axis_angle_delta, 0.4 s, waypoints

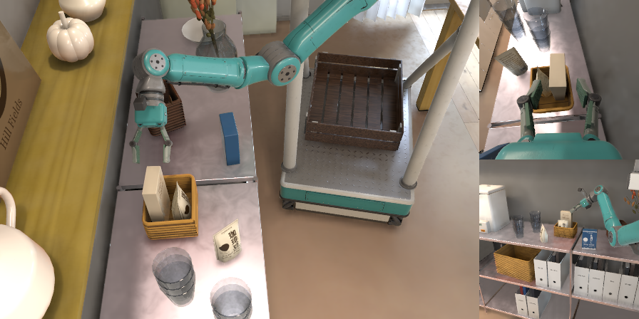R 952 -543 189, 79 16 -59, 20 -98 0, 62. Camera 1607 -147 1058, -61 -16 -77, -20 98 -4

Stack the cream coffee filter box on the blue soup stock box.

position: 5.5 1.1 -4.6; rotation: -0.65 0.11 -0.75 0.7
